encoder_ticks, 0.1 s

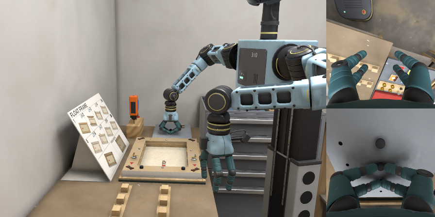R joints 65 96 -108 103 -97 46 26, 288 -497 -5, 0 2 -100, -96 29 0, 10, tips 19 -13 109, 19 14 109, -19 6 108, -19 -7 108. L joints 64 80 -77 119 -100 81 129, 391 336 137, 0 0 -100, 0 100 0, 59, tips 18 38 131, 19 -38 131, -19 -38 131, -19 38 131. Torso joints 807. Base. Camera 716 1031 503, -24 -95 -22, -97 24 1
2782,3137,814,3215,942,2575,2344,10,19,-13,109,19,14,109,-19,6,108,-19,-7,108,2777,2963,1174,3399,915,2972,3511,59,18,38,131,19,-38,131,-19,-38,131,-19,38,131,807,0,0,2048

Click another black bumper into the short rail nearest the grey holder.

2803,3154,858,3268,929,2644,2381,0,19,-10,108,19,10,107,-19,4,106,-19,-5,107,2777,2963,1174,3399,915,2972,3510,60,18,38,131,19,-38,131,-19,-38,131,-19,38,131,807,0,0,2048
